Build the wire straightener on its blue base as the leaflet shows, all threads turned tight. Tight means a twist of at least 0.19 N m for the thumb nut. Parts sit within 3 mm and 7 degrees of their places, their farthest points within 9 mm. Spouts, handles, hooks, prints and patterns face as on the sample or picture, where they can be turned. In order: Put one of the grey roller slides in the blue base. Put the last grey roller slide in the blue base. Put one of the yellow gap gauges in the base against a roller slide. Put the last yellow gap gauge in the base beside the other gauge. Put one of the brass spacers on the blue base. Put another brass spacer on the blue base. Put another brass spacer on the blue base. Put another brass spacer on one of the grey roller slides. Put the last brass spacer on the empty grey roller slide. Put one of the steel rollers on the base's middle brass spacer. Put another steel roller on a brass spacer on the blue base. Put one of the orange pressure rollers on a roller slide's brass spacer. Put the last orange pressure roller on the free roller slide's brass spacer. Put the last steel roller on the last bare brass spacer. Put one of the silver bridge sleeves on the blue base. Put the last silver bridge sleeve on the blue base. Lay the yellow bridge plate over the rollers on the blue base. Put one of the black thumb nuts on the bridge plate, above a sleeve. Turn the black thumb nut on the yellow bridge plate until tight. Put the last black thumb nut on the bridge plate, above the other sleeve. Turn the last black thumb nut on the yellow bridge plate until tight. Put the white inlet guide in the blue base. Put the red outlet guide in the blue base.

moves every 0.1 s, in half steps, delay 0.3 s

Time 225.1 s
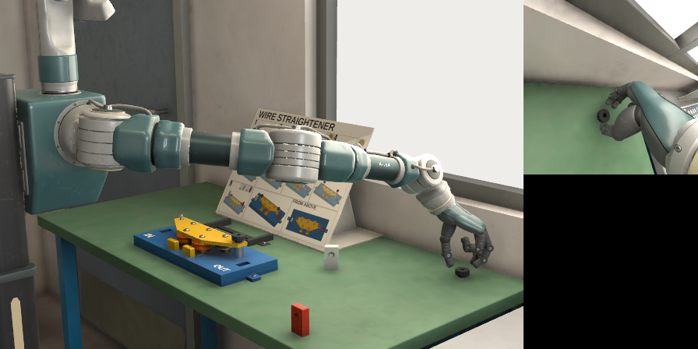C513 R605639640500600500600500505038t515520624i524573626m507574625r490541566l479539560e511571594

R498522500t500503500i500496500m500498501
R498526500t500505500i500494500m500496501
R496518499t500505500i500494500m500495500
Rt500505500i500494500m500494500
R494502499t500504500i500494500m500494500
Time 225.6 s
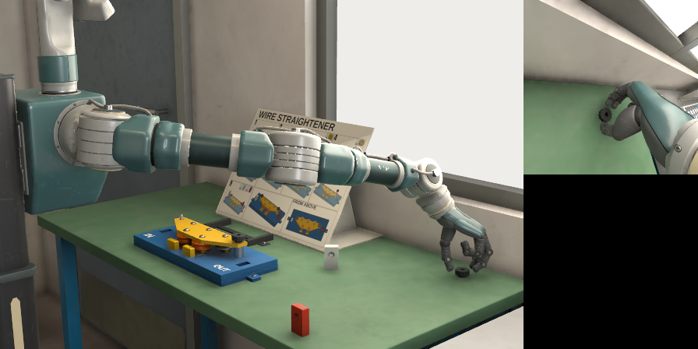C513 R605642640500600500600500505035t515522624i524571626m506573625r490541566l479539560e511572595

Rt500499500i500499500m500495500
Rm500494500
Rt501506499i499495499m500498499
Rt501514497i499492498m500497498r500500498l500500498
Rt501515497r500500497
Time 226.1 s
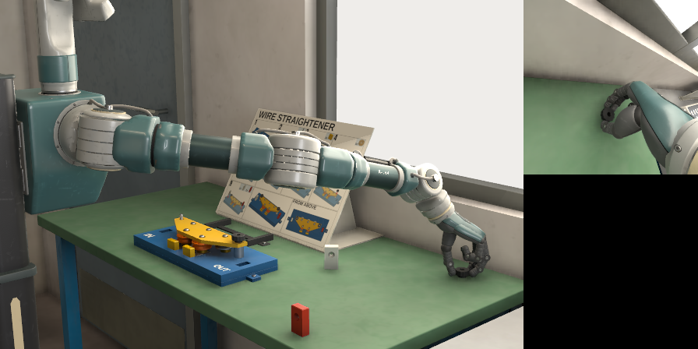C513 R605643640500600500600500505026t515524625i524566626m507565626r490541566l479539560e511573596

Rm500496498l501500497
Rr500500497
R496490499i498492498r500500497l501500497
R496474501
R487448505500496500500t502514497r499500497l500500498
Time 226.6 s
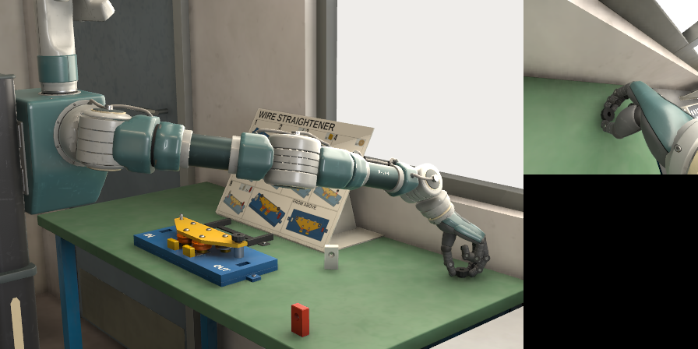C513 R605643640500600500600500505023t515526624i524564626m507565625r490541563l479539557e511574596

R469424512500490500500l500500498
R442422520500480500500t502514496m499495498r500501497l500500498
R415444530500470500500i499491497l500501498e493462429
R397470541500464500500t501516496i499490497m499494498r500501498e488474432
R390484545500462500500t501516496m500494498r499501499e488484442
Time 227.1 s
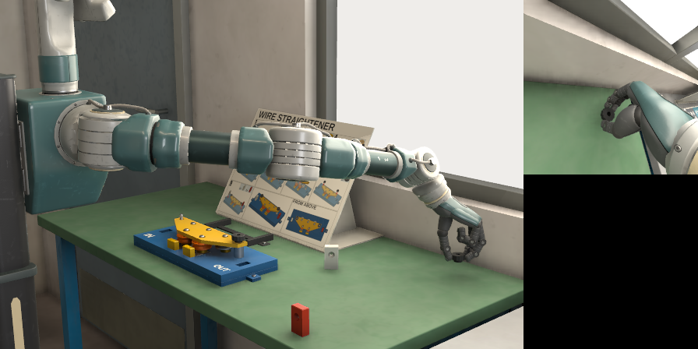C513 R602633641500600500600500509023t515526625i524565626m507565625r490540559l479539553e511569591

R390490545500460500500r499501499l500501499e488494452
R392492544500460502500i498490497r500501499e490498461
R392492546500460502500r500501499l500501499e490498469
R390492545502460502500e493496476
R390490545502460502500
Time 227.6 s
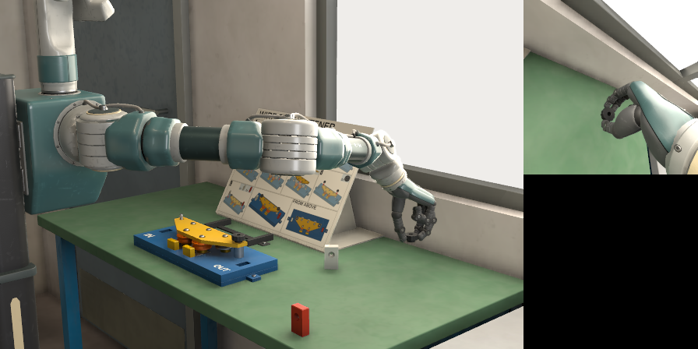C513 R577627651501600500592499540023t514527624i524564626m506565625r490542557l478541551e509562574

R390490543500460502500
R392492544500460500500
R392492544500460500500
R392492544500460502500
R390490543500460502500
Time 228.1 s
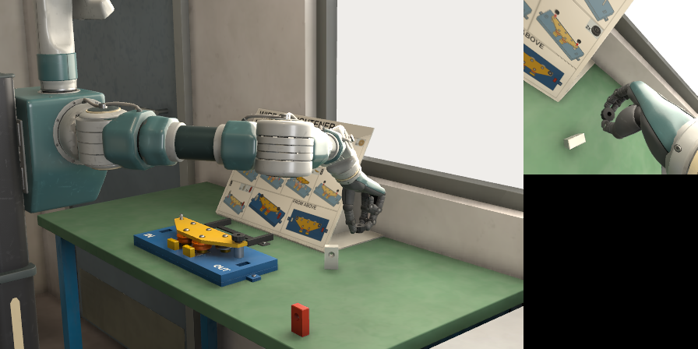C513 R550625663500600500573500569023t514527624i524565626m506565625r490543556l478542551e507561568

R390492543502460502500
R392492544502460500500
R392494544500462500500
R392496544500462500500
R390496545500460502500
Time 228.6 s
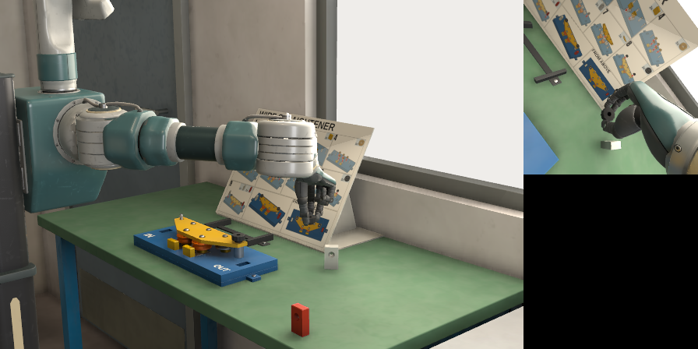C513 R523623674500600500545500589023t514527624i524565626m506565625r490543556l478542551e507562570

R392496544500460502500
R392496544500460500500
R392498544500462500500
R392498544500462500500
R390500543502460500500
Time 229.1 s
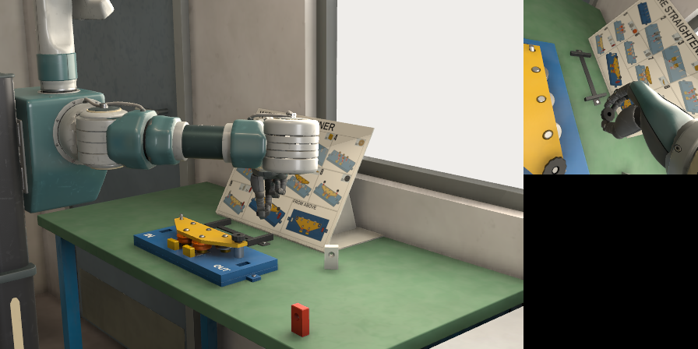C513 R499622684500600500516500599023t514527624i524565626m506565625r490543556l478542551e510563580

R390500543502460500500
R392500544500460502500
R396498543500462502500
R401498540500464500500
R417500531502470500500
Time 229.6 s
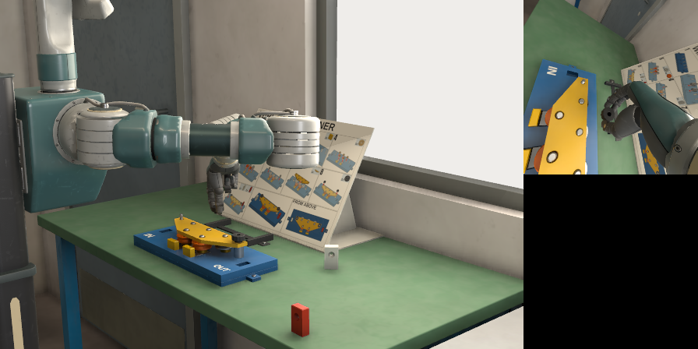C513 R470622696500600500478500598023t514527624i524565626m506565625r490543556l478542551e512565597

R440502521500480500500
R464506513500488500500
R484506507
hold
R498502500
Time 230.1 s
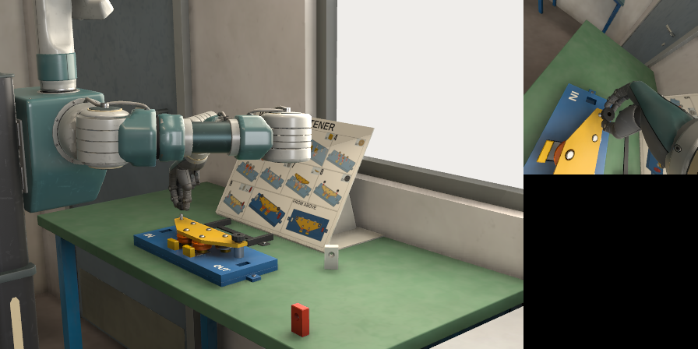C513 R450622705500600500454500589023t514527624i524565626m506565625r490543556l478542551e510566616

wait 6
R498500500
R500502500
hold
R498500502
hold
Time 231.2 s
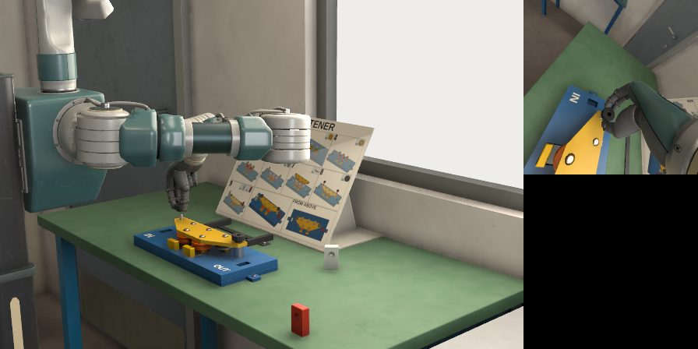C513 R449623705500600500453500588023t514527624i524565626m506565625r490543556l478542551e509567618

hold
R498504500
R498508500
R498512500i498489497m500495499
R498514500e500454508
R498514500
R498510502
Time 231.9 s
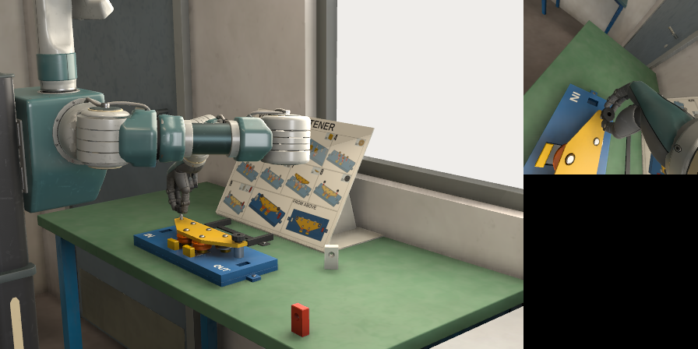C513 R450624705500600500453500588023t514527624i524565626m506565625r490543556l478542551e509568618

R496510501
R498508500
R498504500
hold
hold
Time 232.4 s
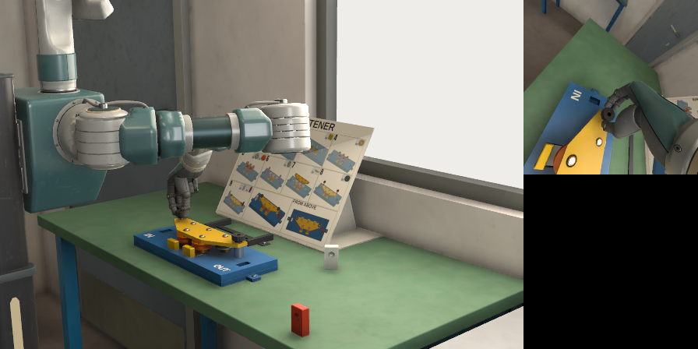C513 R450627705500600500453500588023t514527624i524565626m506565626r490543556l478542551e509563619

R498502500500532500500
R498502500500566500500
R498500500500588500500e495544513
R498500502500598500500
R498500502500608498500
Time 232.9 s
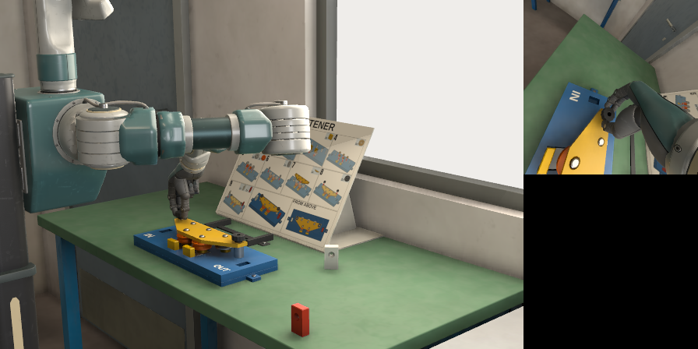C513 R450628705500600500465500594023t514527624i524565626m506565626r490543556l478542551e509563619

R498500502500616498500
R498500502500608498500t502511498i499492498m500496499e453532590
R498498502500570498500t501503499i500498499m500499499
R496500499498528498500t501500500i500501500m500501500
R498500500t501500500i500502500m500502500
